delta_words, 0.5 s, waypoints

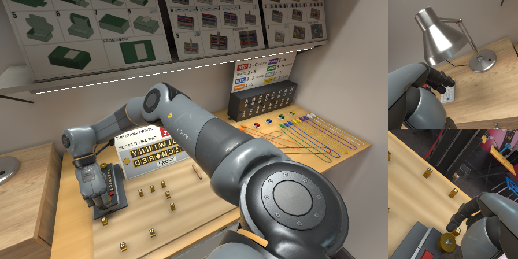R -302 553 334, -1 100 0, 44 1 -90, 21, tips 17 20 124, 26 72 125, 6 44 75, -13 40 66. L -534 192 79, 0 100 0, 78 0 -63, 96, tips 17 13 122, 29 -106 123, 6 -107 125, -18 -107 121. Base. Head -51 38. Camera 1494, 0 61 79, 100 0 0

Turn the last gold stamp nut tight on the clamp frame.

R right 4 up 2 near 3 tipaway 1 ccw 65 tipright 1t500500500i499499500m500500500r500500500 L near 1 tipaway 0 B500500499 E501500
